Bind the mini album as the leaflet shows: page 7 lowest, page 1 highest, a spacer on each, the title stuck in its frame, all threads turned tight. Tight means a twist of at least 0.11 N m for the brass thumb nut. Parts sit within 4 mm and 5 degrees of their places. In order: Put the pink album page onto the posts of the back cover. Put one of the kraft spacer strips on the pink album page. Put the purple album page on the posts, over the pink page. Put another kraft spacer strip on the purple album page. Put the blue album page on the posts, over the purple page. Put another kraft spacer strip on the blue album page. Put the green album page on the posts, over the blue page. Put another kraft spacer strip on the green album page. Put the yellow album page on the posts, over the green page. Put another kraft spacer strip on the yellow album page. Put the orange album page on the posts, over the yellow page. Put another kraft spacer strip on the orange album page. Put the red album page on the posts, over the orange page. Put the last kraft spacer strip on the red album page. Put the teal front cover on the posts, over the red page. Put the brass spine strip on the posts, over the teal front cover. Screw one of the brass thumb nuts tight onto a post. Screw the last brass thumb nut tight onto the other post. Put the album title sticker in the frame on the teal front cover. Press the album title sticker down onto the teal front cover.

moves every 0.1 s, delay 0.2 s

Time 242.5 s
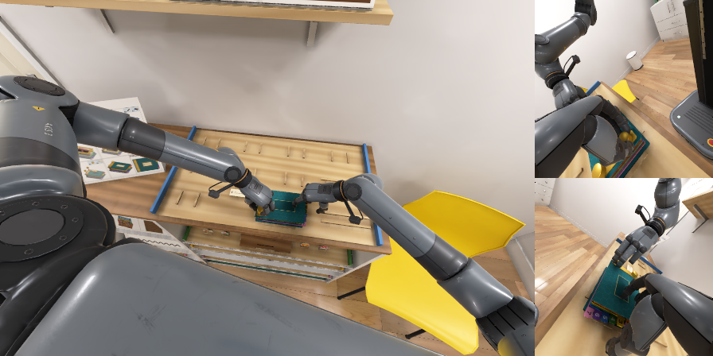C556 R536666329485599505406484530047t517503623i527590624m506544575r487540567e604604244 L494663325500600500411500545013t517467623i525438623m506438624r486458557e409557319 E519556

L503498500499546500500
L503499500499547500500t500485495r500499500e534509516
L503499500500548500500
L503498500500548500500
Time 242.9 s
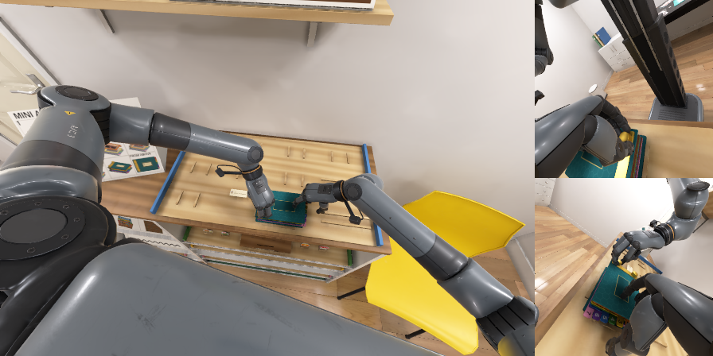C556 R536665328485599504406484530047t517503623i527589625m506544575r487540567e604604244 L494663325500600500455500589013t517468623i525438623m506437624r486458557e418563323 E519556

Ri500498500 L502498499500547501500e535504511
L502499499500547501500
R501504499 L502499499499547501500e534499508
R501504499 L502498499499547500500
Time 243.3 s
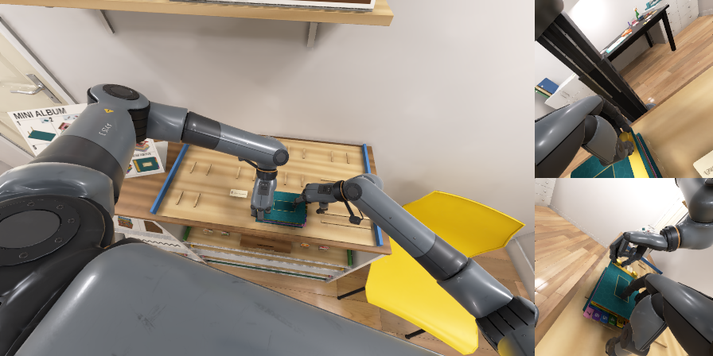C556 R536666328485599504406484530047t517503623i527589625m506544575r487540567e604604243 L494663325500600500523500597013t517468623i525438623m506437624r486457557e432566328 E519556

L502498499500547500500
L501499499500548500500
Ri500497500 L501499499500548500500t500486496i500505499e522489504
L501499499500546500500
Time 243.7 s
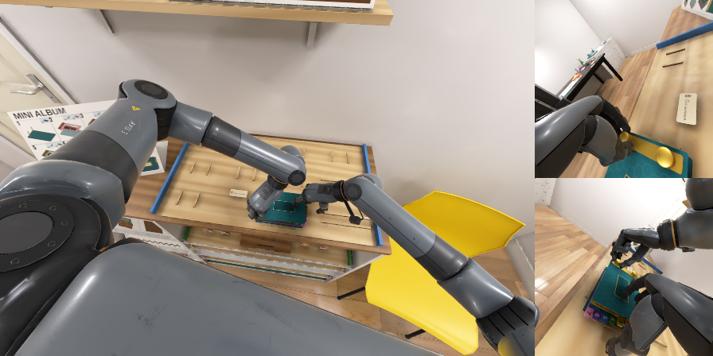C556 R536666328485599504406484530047t517503623i527590625m506544575r487540567e604604243 L495663325500600499580500560013t517468623i525438623m506437624r486457557e444566331 E519556

L500499499500531501500e513490502
L500499499501513501500m500506498
Lt500487496
R501505499 Lt500488496
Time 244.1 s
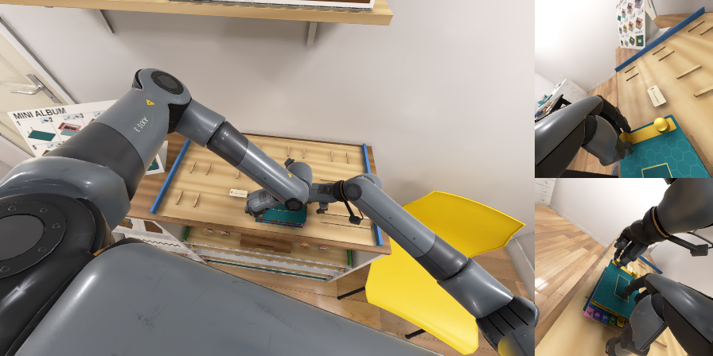C556 R536666328485599504406485530047t517503623i528590624m506544575r487540567e603605244 L495663325500600499599501510013t516468623i525438624m506437624r486457557e451562332 E519556

R501505499 Lt500490497i500504499m500505498
L499499499500497500500t500496499i500502500m500502499
L499499499500492500500t500501500i500499500m500499500
Ri500496500 L499500500499477500500i500499500
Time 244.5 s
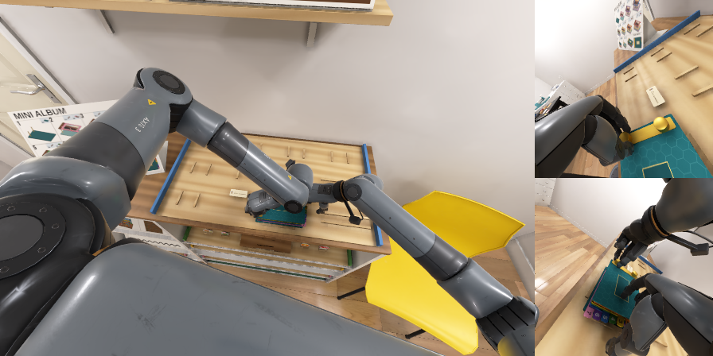C556 R536666328485599505406484530047t517503623i528590624m506544575r487540567e604604243 L495663325499600500600501510014t516468623i525438624m506437624r486457557e452561332 E519556

L499500500500460500500t500501500i500498500m500498500
L499499500500451500500t500501500i500498500m500497500e482505498
L500499500500449500500t500502500i500497500m500498500
L500500500500449500500i500498500
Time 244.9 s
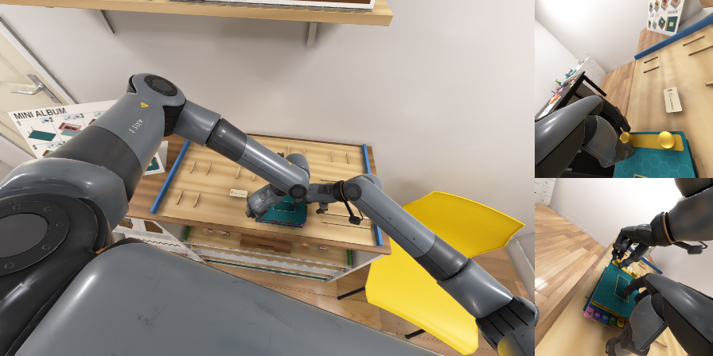C556 R536666328485599505406484530047t517503623i528590624m506544575r487540567e604604244 L495663325500600500586500551018t516471624i525436624m506435624r486457557e449563332 E519556

L499500500499449500500i500500499e471501495
Ri499496501 L499500501499449500500t501501500i500501500r500502504
L500500501500448500500t501501500i500500501r500501505
L500500500500448500500i500499501r500501505e463494489
